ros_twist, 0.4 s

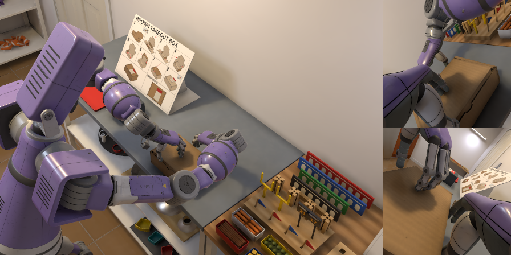R 588 -93 44, -1 21 -98, -2 98 21, 63, tips 15 8 124, 22 86 125, 4 86 125, -13 86 121. L 456 -61 88, 1 0 -100, -94 34 -1, 60, tips 14 -11 125, 21 -87 126, 4 -86 125, -13 -86 122. Base. Camera -172 -927 1272, 46 55 -69, 77 -63 1

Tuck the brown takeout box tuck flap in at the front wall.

right_twist: {linear: {x: 0.000, y: 0.000, z: 0.000}, angular: {x: 0.00, y: 0.00, z: 0.00}}
right_gripper: {position: 0.062}
right_thumb: {thumb_x: 0.000, thumb_y: 0.000, thumb_z: 0.000}
right_index: {index_x: 0.000, index_y: -0.001, index_z: 0.002}
right_middle: {middle_x: 0.000, middle_y: 0.000, middle_z: 0.000}
right_ring: {ring_x: 0.000, ring_y: 0.000, ring_z: 0.000}
left_twist: {linear: {x: -0.002, y: -0.002, z: -0.015}, angular: {x: 0.13, y: 0.35, z: 0.00}}
left_gripper: {position: 0.062}
left_thumb: {thumb_x: 0.003, thumb_y: 0.007, thumb_z: 0.000}
left_index: {index_x: 0.001, index_y: -0.004, index_z: -0.001}
left_middle: {middle_x: 0.000, middle_y: 0.003, middle_z: 0.003}
left_ring: {ring_x: 0.000, ring_y: 0.000, ring_z: 0.000}
cmd_vel: {linear: {x: 0.000, y: 0.000}, angular: {z: 0.000}}
